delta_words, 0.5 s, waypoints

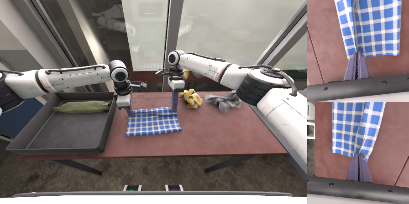R 113 447 337, 4 91 -41, -7 42 91, 2. L -124 459 319, 0 100 0, 8 0 -100, 2. Base. Head 0 49. Camera 1277, 0 75 66, 100 0 0

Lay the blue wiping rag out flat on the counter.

R right 1 down 9 away 12 tipaway 15 tipleft 2 close 1 L right 0 close 2 B500500500
